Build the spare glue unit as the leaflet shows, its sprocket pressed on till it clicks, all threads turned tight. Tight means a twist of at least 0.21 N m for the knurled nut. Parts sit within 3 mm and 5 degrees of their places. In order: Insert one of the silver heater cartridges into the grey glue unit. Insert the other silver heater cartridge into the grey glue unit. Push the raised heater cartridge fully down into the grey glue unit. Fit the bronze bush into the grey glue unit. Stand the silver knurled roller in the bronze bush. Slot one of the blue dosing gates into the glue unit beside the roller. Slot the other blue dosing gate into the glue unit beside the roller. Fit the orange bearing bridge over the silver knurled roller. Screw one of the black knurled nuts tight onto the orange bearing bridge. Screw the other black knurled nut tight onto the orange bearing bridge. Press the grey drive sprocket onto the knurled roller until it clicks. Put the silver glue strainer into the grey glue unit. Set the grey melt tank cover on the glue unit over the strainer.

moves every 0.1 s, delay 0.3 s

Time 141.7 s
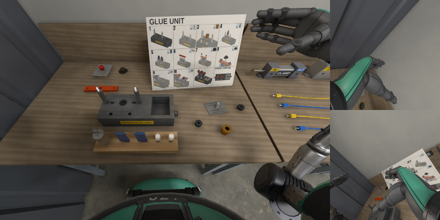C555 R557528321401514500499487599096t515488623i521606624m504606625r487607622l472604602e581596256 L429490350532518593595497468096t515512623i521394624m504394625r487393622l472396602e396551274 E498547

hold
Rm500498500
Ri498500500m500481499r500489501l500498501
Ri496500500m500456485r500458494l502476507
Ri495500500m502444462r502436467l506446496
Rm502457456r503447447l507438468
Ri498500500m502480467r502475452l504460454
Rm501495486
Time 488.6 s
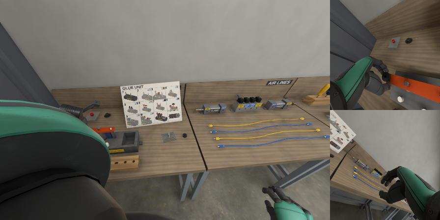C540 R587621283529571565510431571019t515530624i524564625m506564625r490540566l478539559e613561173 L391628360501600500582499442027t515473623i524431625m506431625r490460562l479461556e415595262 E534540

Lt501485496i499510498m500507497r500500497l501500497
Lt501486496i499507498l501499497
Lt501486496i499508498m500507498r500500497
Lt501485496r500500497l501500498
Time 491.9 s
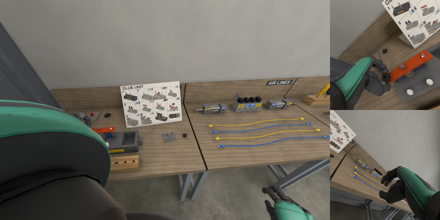C540 R587621282529571565510431571019t515530624i524564625m506564625r490540566l478539559e613561172 L390627360501600499531499405030t514476624i524431625m505430625r490458557l478459552e408589254 E534540

L500500500500444500500t500495500m501504500r500500505
L500499500500473501500t500495500i500504500m500505500
L501499500499517501500t500496499m500503499
L500500499499546501500t501490497i499504498m500506498r500500498l500500498e478487465
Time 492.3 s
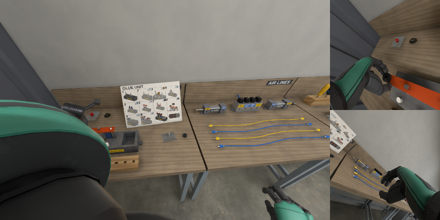C540 R587621283529571565510431571019t515530624i524564625m506564625r490540566l478539559e613561173 L390627360501600500587499450031t515477624i524431625m506431626r490460563l479460557e416596264 E534540

L500500499500555500500t502484496i499507498m500508497r500500497
L501500499500556500500t501482495i499509498m500509497l501500497
L502500500500556500500t501482494i499510497m500510496r500500497l501499497
L502500501500556499500t500482494i499511497r500500497
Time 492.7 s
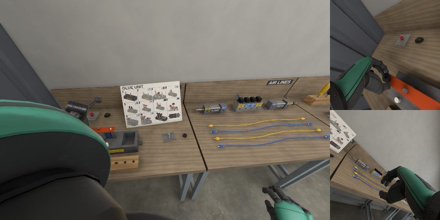C540 R587621282529571564510431571019t515530624i524564625m506564625r490540566l478539559e613561172 L390627359500600499582500443023t515472624i524434625m506434625r490460566l479461560e415596262 E534540

L502500500499555499500l500500498
L502500500500555499500r500500497l500500498
L502500499500556499500i499509498
L503500499500556499500t502491498i499504499m500505499r500500499
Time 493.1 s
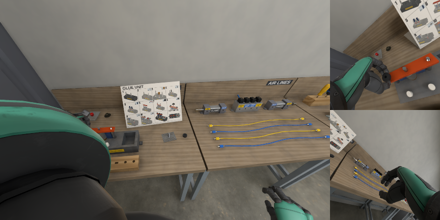C540 R587621282529571565510431571019t515530624i524564625m506564625r490540566l478539559e614561172 L390627360500600499504499400021t514471624i524434625m507435625r490460561l479460556e401581254 E534540

L503500500500555499500t501500500i500499500m500500501r500500502l500500501
L502499500500527499500t501500500i500498500m500499500r500500502
L502500499499483499500t501500500i500497500m500497500
L502500498499454500500t500500499i500497500m500496499
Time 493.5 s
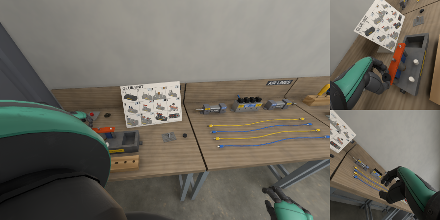C540 R587621282529571565510431571019t515530624i524564625m506564625r490540566l478539559e614561172 L390627360499600500430499429022t513472624i524435625m507435625r490460559l479460554e396574269 E534540

L501499498500445501500t501501499i500497500m500496500
L501499500501444501500e518523467
L501499501502444500500e526530479
L500499502501443500500
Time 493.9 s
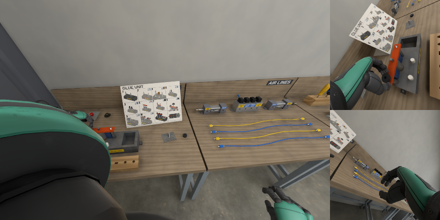C540 R587621282529571565510431571019t515530624i524564625m506564625r490540566l478539559e614561172 L390627359500600499443499418027t513474624i524433625m507433625r490460561l479460555e397576262 E534540

L499499501501443501500
L499499501501443501500t501501501r500500502l500500502
L500498501501444501500t501502501i500499500r500500504l500501504
L500498501500444501500t501497501i500503501m500505500r500500505
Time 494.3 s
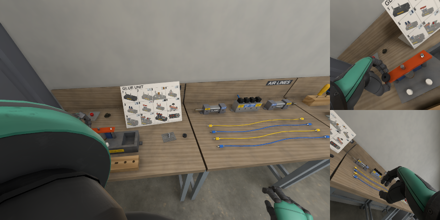C540 R587621282529571565510431571019t515530624i524564625m506564625r490540566l478539559e613562173 L391627359501600499532499405030t514475623i524431625m507430625r490460561l479460555e408589254 E534540

L500498500500444501500r500500503
L500498501500458501500t500495500i500504500
L500498500500480501500t500498499i500501499m500501499
Lt501492498i499504498m499503498r500500498l501500499
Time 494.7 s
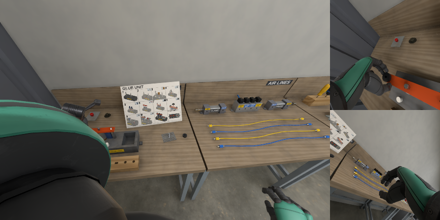C540 R587621283529571565510431571019t515530624i524564625m506564625r490540566l478539559e613562173 L390627360501600500586499450031t515476624i524430625m507431625r490460565l478461559e417597264 E534540

L500499499t502487496i499505498m499506497r500500497l501500497
hold
L500499500500514500500t501488497i499506499m500505499r500500497
L500500501499536500500r500500497l501500498e481493469
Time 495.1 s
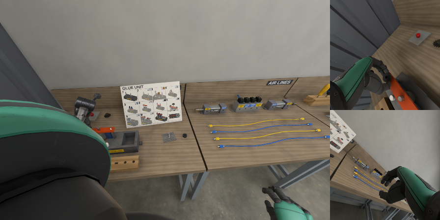C540 R587621282529571564510431571019t515530624i524564625m506564625r490540566l478539559e613562172 L390627359501600500599500485024t515473624i524433625m506434625r490460566l479461559e422599272 E534540

L500500500500551500500i499507499l501499498
L501500500500555500500t501487497m500505499r500500497l500499498
L501500500500555500500t501485496i499508498m500506498r500500497l500500498
L502501501500556499500t501484495i499510497m500508497l500500498
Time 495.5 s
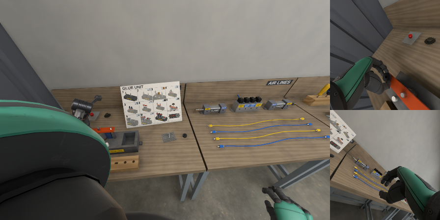C540 R587621282529571565510431571019t515530624i524564625m506564625r490540566l478539559e613562172 L390627360500600499588499452021t515471624i523434625m506435624r490460561l479461556e416596262 E534540

L502501501500556499500t502482495i499511497m500509497r500499498l500500498
L502501500500555499500t503482494
L503501500499555499500r499499499l500499499
L503501500499556499500t503483494i499509497m500508497
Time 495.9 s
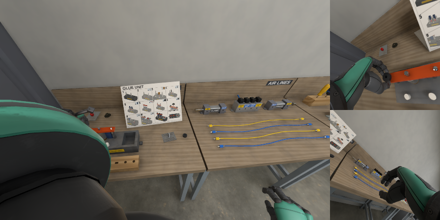C540 R587621283529571565510431571019t515530624i524564625m506564625r490540566l478539559e614561173 L390627360500600499534499406021t514470624i523434625m506435625r491460559l479460553e408589254 E534540

L503501499500556499500t502491498i499504499m500504499
L503501499500556498500t500499500i500499500m500499500r501500500l500501500
L503500499499527499500t499500500i500498500m500498500
L503501499499483500500t500500499i500497500m500497500
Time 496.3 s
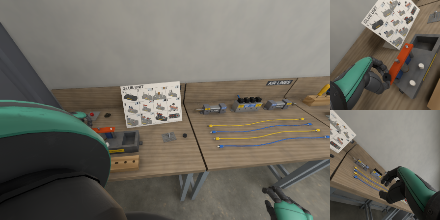C540 R587621282529571565510431571019t515530624i524564625m506564625r490540566l478539559e614561173 L390627360499600500446499416021t514471624i524435625m506436624r490459557l479459552e397576264 E534540

L503501498499454500500t500500499i500497500m500497500
L502500498500445500500t501501499i500496500m500496500
L501499499501444500500t502501500i500499500
L501499500501446500500t500501500
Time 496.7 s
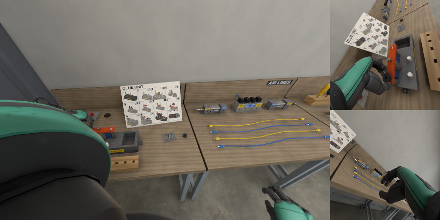C540 R587621282529571564510431571019t515530624i524564625m506564625r490540566l478539559e614561172 L390627360499600500428499430026t513474624i523433625m506434624r491459557l478460552e396575266 E534540

L501500501501446500500e520523490
L500500501501444500500
L500499501501443501500t501501501i500499501r499501502l500500503
L500498501500444501500m500499501
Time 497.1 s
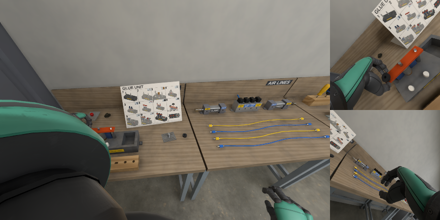C540 R587621283529571565510431571019t515530624i524564625m506564625r490540566l478539559e613561173 L390627359500600499510499400030t514475623i523431625m506430624r491459557l478460552e403583252 E534540

L500498500500444501500t501497501i500503501m501503501r499500508l501501507
L499499500500443501500t501495500i500505500e523516543
L500499500500468501500m501505500
L501499500499512501500t501496499i500503499m500501499
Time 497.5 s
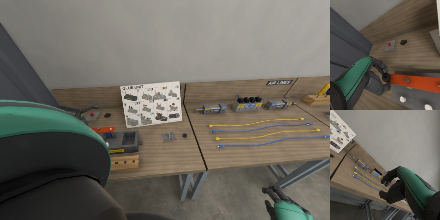C540 R587621283529571565510431571019t515530624i524564625m506564625r490540566l478539559e613561173 L391627360501600500573499431031t514476624i523430625m506430625r490460559l478460554e411592258 E534540

L501499499499543500500t501489497i499506498m500504498r500500498l500499498
L500499498500554500500t502481494i499509497m499508496r500500497l500500497e476481462
L500500499500556500500t500482494m499509497l501500497
L501500500500556499500t498482494i499510497m500510497r500500497l501499497
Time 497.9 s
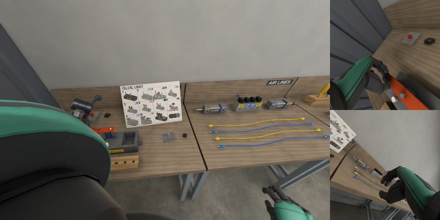C540 R587621282529571564510431571019t515530624i524564625m506564625r490540566l478539559e613561172 L390627359500600500593500462024t515473624i524433626m507433626r490460565l479461559e415596265 E534540

L501500500500555499500i499511497r500500497l501499498
L501500500500554499500t496483495l500500498
L501500500500554499500t494483494r500500497l500500498
L502500500500554499500
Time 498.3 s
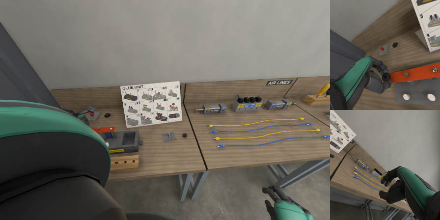C540 R587620283529571565510431571019t515530624i524564625m506564625r490540566l478539559e614561173 L391627360500600499536499407020t519469623i523434625m505434625r490460562l479461556e405586253 E534540

L501499500500489500500t493490497i499506498m500504498r500500499e503504495
Lt497499500i499500500m501501500r500500501l500500501
Lt499501500i500497500m500499500
L499500500501495500500t501501500i500497500m500499500
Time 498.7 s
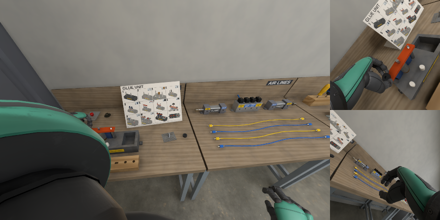C540 R587621282529571565510431571019t515530624i524564625m506564625r490540566l478539559e614561173 L390627360499600499460499409018t524469623i524436625m505435624r490460559l479460553e397576258 E534540

Lt501502500i500497500
Lt500503500i500497500m500499499
Lt500503500m500498500
hold
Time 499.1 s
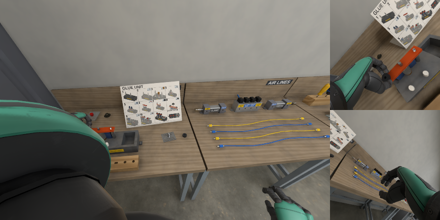C540 R587620282529571565510431571019t515530624i524564625m506564625r490540566l478539559e613561173 L390627360500600499488499401023t521471624i524433625m505432625r490460560l478460554e398578254 E534540

L500501500t498502500r500500502l500500502
L500502501501498500500t496502500i500499500m501499500r500499503
L500502501501491500500t495503500r500500504
L500500501500486500500m501499501r500499503l500500502
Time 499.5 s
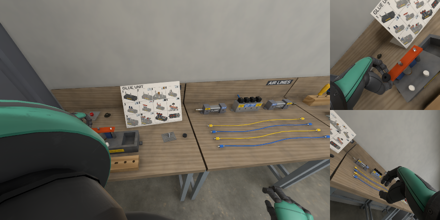C540 R587620282529571565510431571019t515530624i524564625m506564625r490540566l478539559e613561172 L390627360500600499488499401028t521474624i524431625m505431625r490460560l478460554e399578254 E534540

L500499500500490500500t497502501r500500502
Lr500500502
Ll501500502
hold
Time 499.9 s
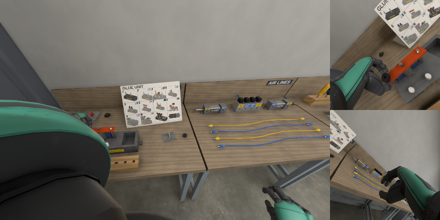C540 R587620282529571565510431571019t515530624i524564625m506564625r490540566l478539559e614561172 L390628360500600500499500400031t517476624i524430625m506430625r490459564l478460556e400580253 E534540

hold
Ll500501501
L500501500
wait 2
Lt500498500i500499501m500501500
